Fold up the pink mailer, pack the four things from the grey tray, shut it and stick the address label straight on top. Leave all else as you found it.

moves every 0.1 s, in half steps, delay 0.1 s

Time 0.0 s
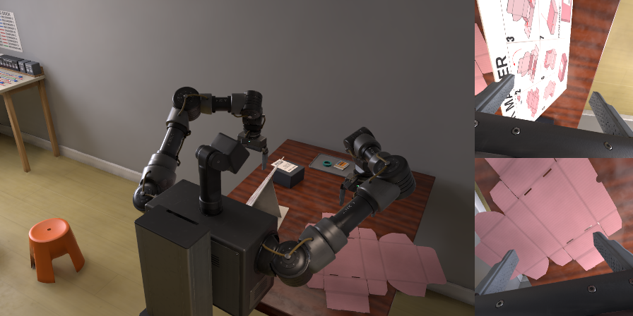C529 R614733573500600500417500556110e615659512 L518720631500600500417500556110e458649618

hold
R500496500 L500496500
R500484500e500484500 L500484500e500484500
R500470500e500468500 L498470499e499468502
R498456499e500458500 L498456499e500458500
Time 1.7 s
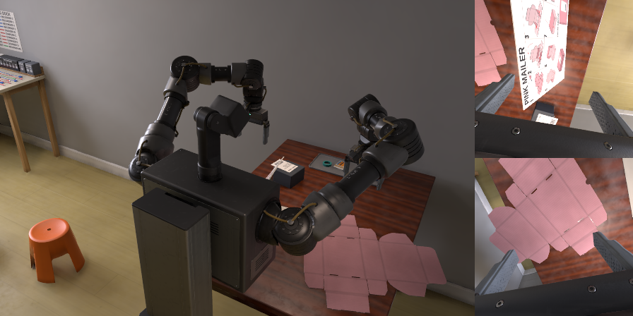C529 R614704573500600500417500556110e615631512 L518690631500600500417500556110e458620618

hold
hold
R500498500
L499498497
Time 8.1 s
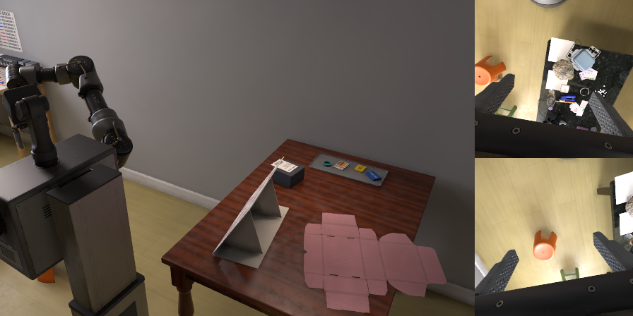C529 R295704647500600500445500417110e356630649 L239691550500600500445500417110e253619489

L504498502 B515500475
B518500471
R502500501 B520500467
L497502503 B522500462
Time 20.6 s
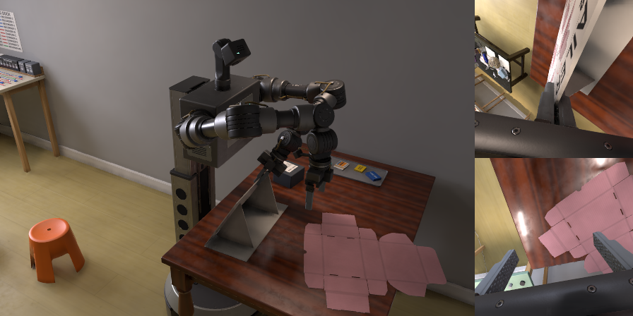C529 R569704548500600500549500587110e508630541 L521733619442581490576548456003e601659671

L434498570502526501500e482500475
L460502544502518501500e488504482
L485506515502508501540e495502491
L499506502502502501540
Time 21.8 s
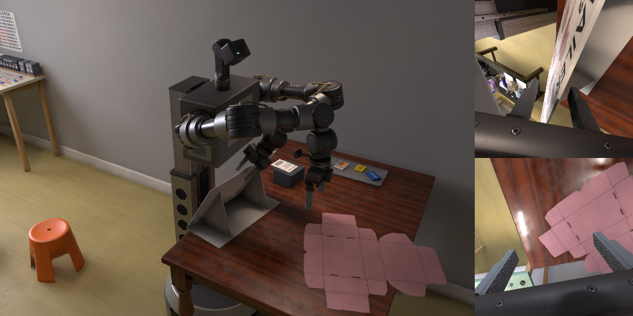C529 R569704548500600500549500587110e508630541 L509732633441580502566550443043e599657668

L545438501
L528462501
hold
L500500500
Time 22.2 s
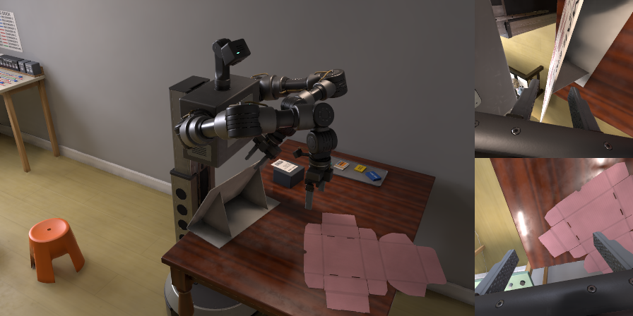C529 R569704548500600500549500587110e508630541 L518720633441581501566549443043e602649677

hold
R500502500500498500460 L506502500499502497460
R503510499498484499460e497490503 L540516497498510488460e495480502
R502518494497468497460e491480507 L578532495497520481460e490470502
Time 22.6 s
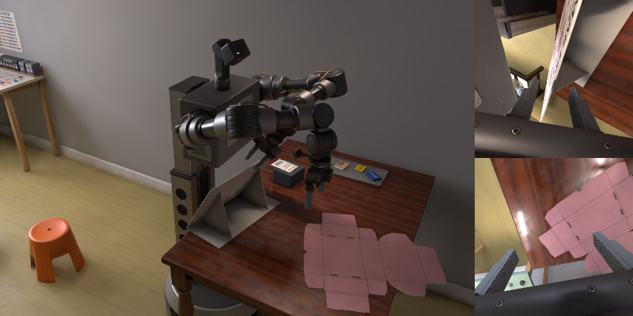C529 R569704548500600500548500588110e508630541 L518720633441581502566549443043e602648677

R503522493497462497460e490482504 L596540492497526477472e487468499
R503524493497462497460e492494499 L597540490495528476500e483470493
R503524493496462494460 L597540490495528474500
R503524493496462494460 L598540493495528474500
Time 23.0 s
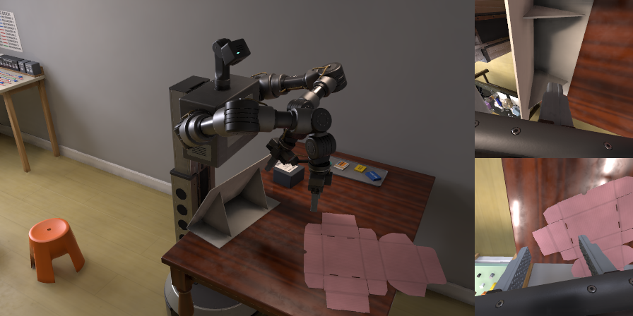C529 R569709547502600498524501597063e507627542 L537727631455589508561537430000e600642677

R503522493497462497460 L596538494495528474500
R503524493497462497466 L596538494495528474500
R503524493497460497500 L598540493495526474500e479488478
R503524493497462497500 L599540491495526474500e481492479
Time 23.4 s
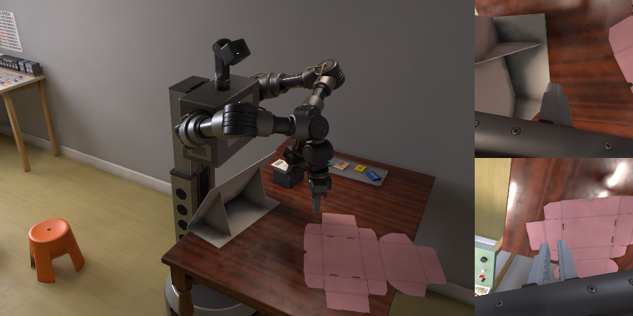C529 R570714545506600497495503600006e506630540 L558736629474596513551525417000e596639673

R503522493496462494500 L599540491495528474500e483500478
R503522493496462494500 L596538492495528474500e487506479
R502522494497462497500e495520485 L596538492495528474500
R502524494497462497500e495532481 L598540493495526474500e510532491
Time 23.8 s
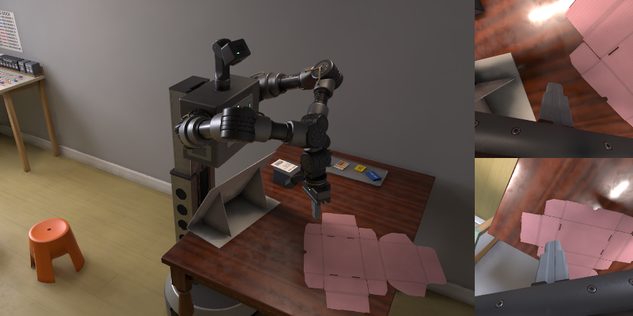C529 R571719543511599497467507594000e504632538 L579744627494599513536514408000e593638669

R503524493495462496500e494528482 L599542491495526474500e523550501
R505524493495462496500 L599542491495528476500e527556507
R505522493494462498500 L596540492495528474500e523548507
R502522494493462497500 L596538494495528474500e522548509
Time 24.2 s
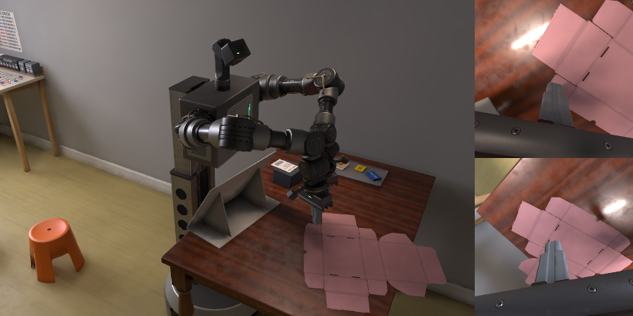C529 R571724542514599497441510580000e503637534 L600753625513599509518506402000e597647669

R502522494491462496500e498518490 L596540492495528474500e527558518
R501524492491464496500e496520490 L596540492495526474500e535570525
R504524491493464497500 L596540492494526474500e535576532
R505524493493462497500 L591538494495526476500e527560533
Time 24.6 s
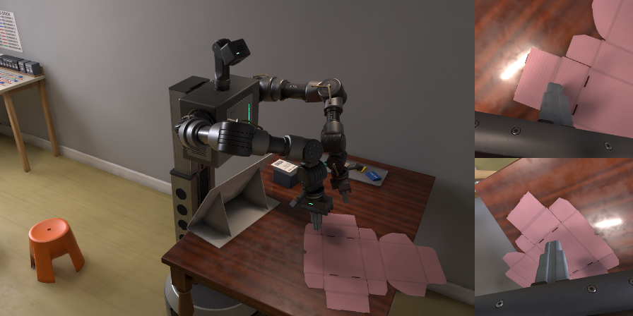C529 R572729540517598496421516560000e503640533 L621761624532595501499502400000e602660672

R502524494491462496500e496524488 L557524498495516485500e514536519
R502522494491464496500e493528486 L518508499
R501522492491464496500 L499500497499502497500
R501522492491462496500
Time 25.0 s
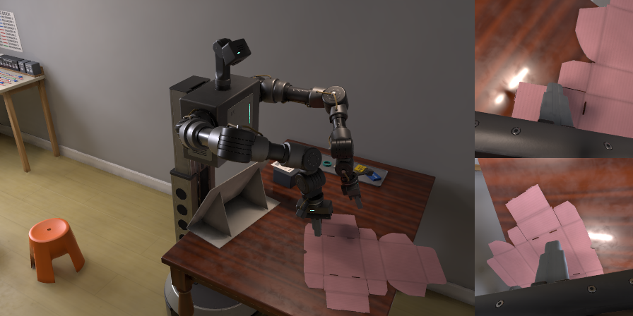C529 R573735539521598495408521534000e502645531 L634767623542591495487500401000e606668676

R503524493491462496500
R504524495493464497500e492522488
R502522494493464497500e491530485
R501522492491462496500e493520491
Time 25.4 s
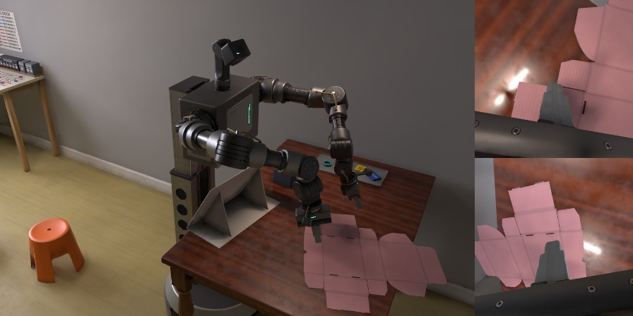C529 R574740537524597495403525505000e501648529 L634767623542591494486500401000e606668676

R501524492491462496500e496514494
R503524493488462497500
R505524493488464497500
R505524493488464497500e493528491
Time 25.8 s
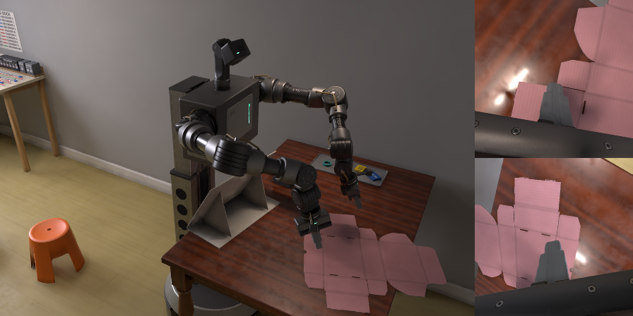C529 R574745535528596495407526476000e500652527 L634766623542590494486500401000e606668676

R501522492486464496500e491528490
R501524492486464496500e494520493
R502522494486464496500e496522494
R502522494486466498500e495530491
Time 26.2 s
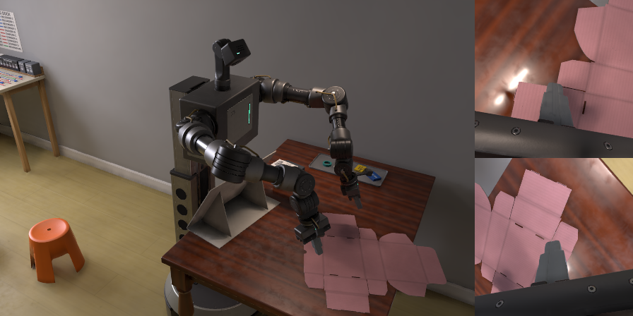C529 R575750534531595494416524452000e499657526 L634767623542591494486500401000e606668676

R503522493486466498500e496522494
R503524493486464496500e497514497
R503524493486464496500e495516496
R503522493486464496500e494528493
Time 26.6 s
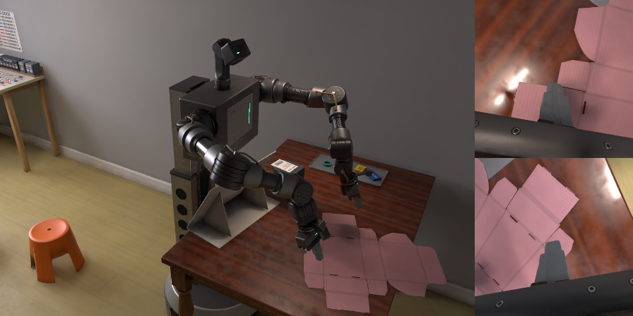C529 R576756532534594493435518426000e498662524 L634767623542591494486500401000e606668676

R503522493486464496500e490524494
R503524493486464498500e497520497
R503524493486464498500e499516497
R502524494486464496500e495522496
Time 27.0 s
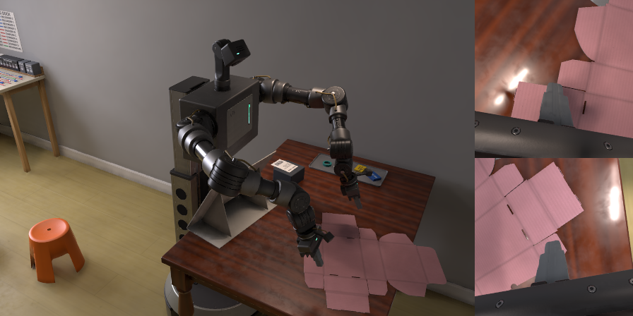C529 R576761530538592493458510410000e497666523 L633767623542591494486500401000e606668676

R502524494486464496500e490530494
R503520493486468496500
R502512494493480497500
hold
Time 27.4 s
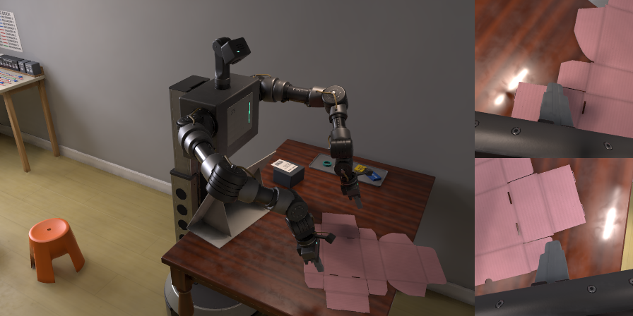C529 R577766529541591494483501401000e496671522 L634766623542590494486500401000e606668676

hold
hold
R509536499 L509538499e503538499
R518576499 L518576499
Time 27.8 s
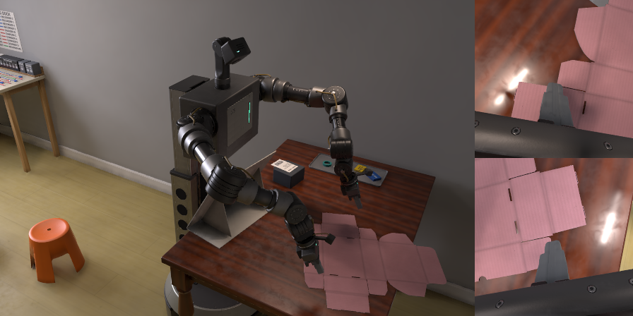C529 R577767529542591495487500401000e495672522 L634767623542590494486500401000e606668676

R524594499 L523594497
R525588497 L523588497e490582498
R512562498498500499500 L512564498e492568503
R502536501 L503536503e496542505
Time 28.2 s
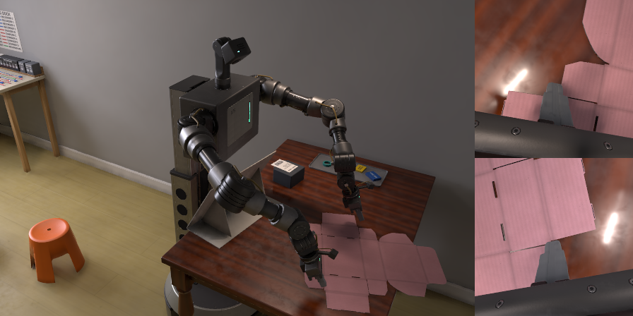C529 R582784528541591495487500401000e503683526 L638784622542591495486500401000e604684675

R499522502 L497520501
R497518501 L499520502
R500512500
hold
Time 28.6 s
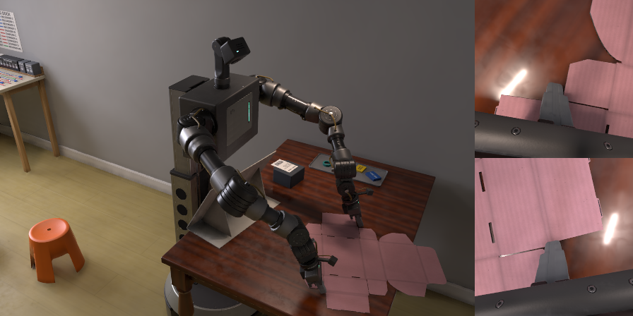C529 R582790528542590494487500401000e504688528 L638790622542590494486500401000e603690675

hold
R506508502 L497506497
R507506509 L493502495
R500506526502504501500 L495502502499504502500
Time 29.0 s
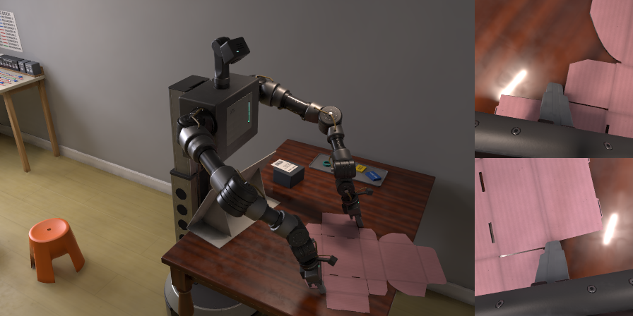C529 R582790528542590494486499401000e504688528 L638790622543590494486500401000e603690675

R488506545503508499500 L502502516499508502500
R479506556502510501500 L510502528499510502500
R472506562502510501500 L512502533502510501500
R472506562502510501500 L512502533502510501500
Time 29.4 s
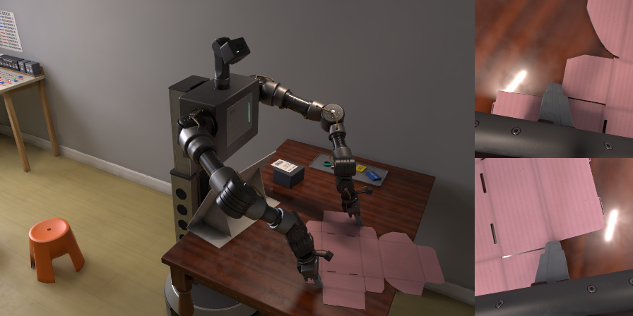C529 R579790535542590491480499402000e504688527 L638790625542590492480500402000e606689679

R472506558502510501500 L510502528500512500500
R472506558502510501500e508504506 L510502528500512500500
R472506558501510503500 L508502527500510500500e516498535
R473506560501508503500 L510502528500510500500e515502537
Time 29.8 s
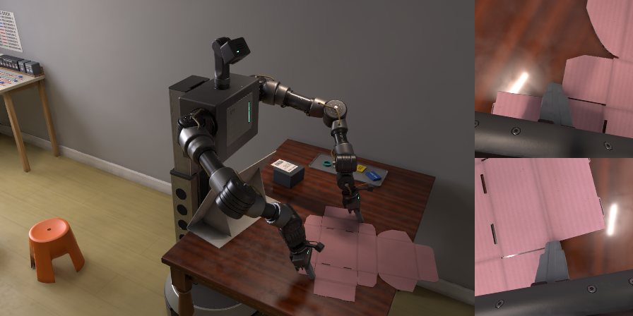C529 R574790546542590487472499404000e503688527 L640790631541590488472500404000e610687686

R475506561504510502500 L509502525500512500500e513504536
R474506558506510502500 L509502525502512501500e513500538
R473506560504510502500 L505502524502510501500e510498532
R475506561501510503500 L506502526500510500500e510494528
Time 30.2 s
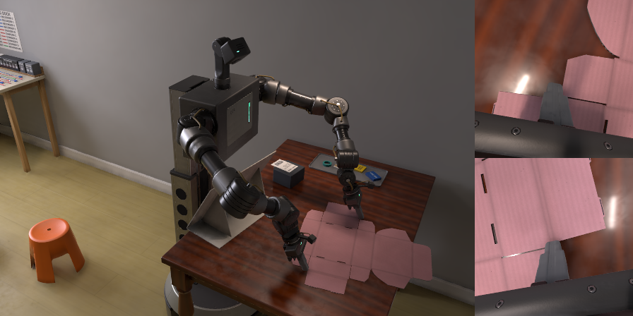C529 R569790557541590484464499407000e506690529 L642790636540591485464500407000e613687694

R475506561503510503500 L506502526500510500500e510492532
R476506564503508503500 L507502525499510502500e510498534
R476506557504508502500 L508502523502510501500e507504531
R480500537 L510498517e504502521
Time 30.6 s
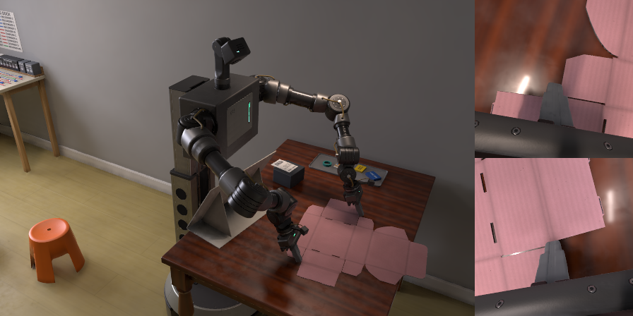C529 R565790568539590480457498410000e512692533 L643790641538591481457499410000e615686701

R484496517 L510494508e503500514
R492494503 L506492500500500500500
hold
hold
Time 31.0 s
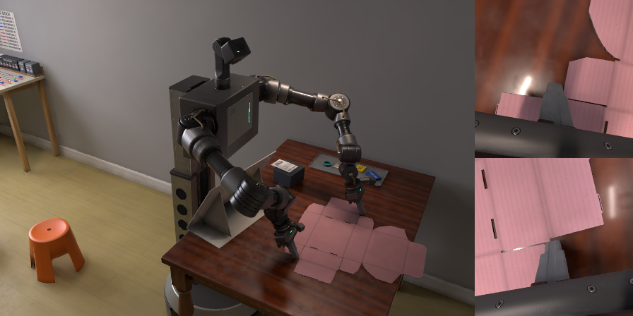C529 R562789572539590481456500410000e514693535 L645789643538591481456500410000e616687704

hold
R499458508 L495460491
R499424517502504501540 L490426483499498502500
R501436520506514502540 L487434479494488508500
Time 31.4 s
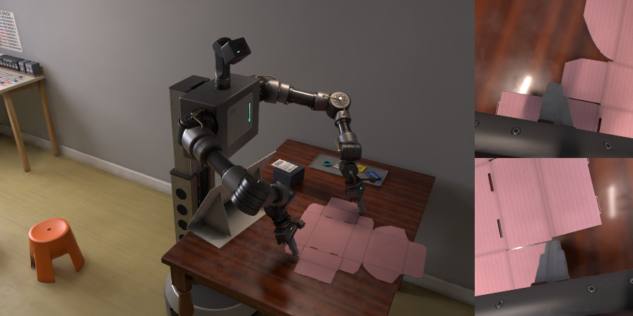C529 R562783573539590482456501410000e514691535 L644783641538591481456500410000e616685704

R499470517512526503540 L486468481489478515500
R501486518516532502540 L488486476487472521500
R503490519516532502540 L486492470487472521500
R502490522516530502540 L483492469487472521500
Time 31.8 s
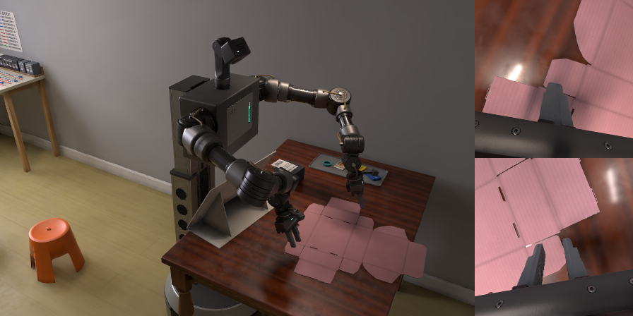C529 R562777577534593483440508421035e519684536 L641776636530593480472488405000e617680704

R498488525516532502538e516488509 L479490467485472520500
R498490525516532502500e515488511 L479490467485472520500
R502490527516532502500 L481492466485472520500
R502492527517530501500 L481492466488472519500
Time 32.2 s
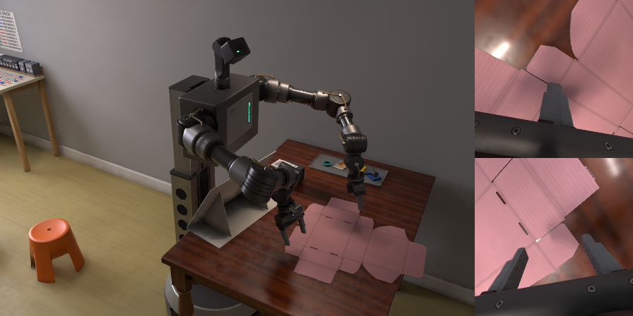C529 R562774582529595487422516439080e522682539 L637774629520595475496476403000e616682702

R500492526517530501500 L480492466488472519500
R498492525516532502500 L480492466485472520500
R499490528516532502500 L480490466485474520500
R501490529514532504500 L481492468489472521500
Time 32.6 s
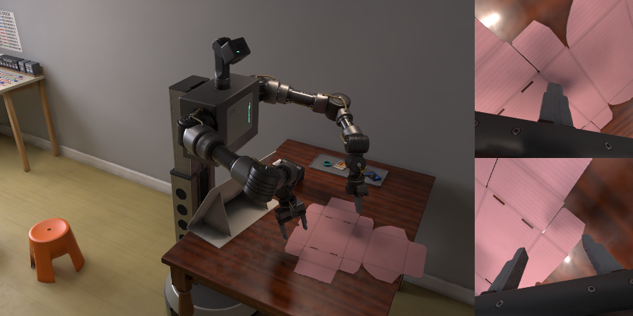C529 R562773588526596493410521462080e524682540 L633773622512594469520467408000e615685700

R502490527511532505500 L481492468491472522500
R500492526512532507500e522480520 L480492464493472523500
R500492526512532507500e524468521 L480492466496474524500
R500490526512534507500 L481492468499474523500
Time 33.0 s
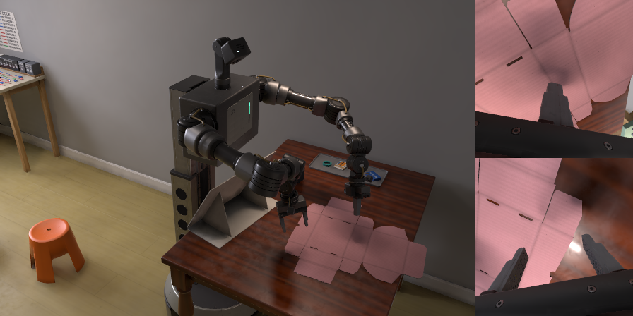C529 R562771594521598496403520487080e527681543 L628771615503594466544468416000e614688697

R500490526513534505500 L481490466497474523500
R500492526513532505500 L480492466496472524500
R500490526510532506500 L480492466496472524500
R499490528510532506500 L480490466496474524500
